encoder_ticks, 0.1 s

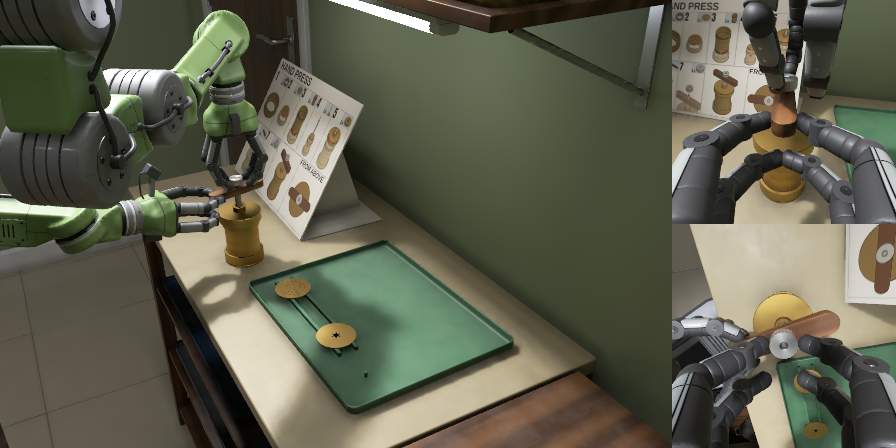R joints -29 -8 86 22 137 123 -164, 480 25 177, 0 0 -100, 87 -50 0, 24, tips 18 -20 147, 18 20 147, -18 19 146, -18 -20 147. L joints -41 -28 -6 113 85 34 -7, 438 50 131, 96 -19 -20, -19 -98 0, 16, tips 18 15 146, 18 -16 146, -18 -6 142, -18 5 142. Torso joints 756. Base. Camera -255 -856 683, 66 58 -47, 65 -76 -3
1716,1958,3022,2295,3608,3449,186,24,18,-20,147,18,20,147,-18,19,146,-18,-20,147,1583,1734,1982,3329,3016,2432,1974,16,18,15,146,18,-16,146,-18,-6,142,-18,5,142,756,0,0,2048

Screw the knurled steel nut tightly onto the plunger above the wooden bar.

1715,1960,3019,2296,3608,3449,195,8,18,-16,146,18,15,146,-18,15,146,-18,-15,146,1583,1734,1982,3329,3016,2432,1974,1,18,-4,137,19,13,132,-18,10,134,-18,-11,134,756,0,0,2048
